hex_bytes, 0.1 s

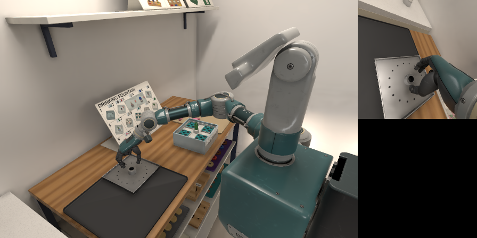R -238 614 719, 0 100 0, -97 0 -25, 48, tips 15 15 125, 24 78 126, 6 78 126, -10 40 66, -21 39 60. Base. Camera 1565, -2 48 88, 100 3 0

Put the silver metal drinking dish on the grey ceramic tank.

7FF7FD8298008008007FA800800800800800800800800800800800800800800800800800800
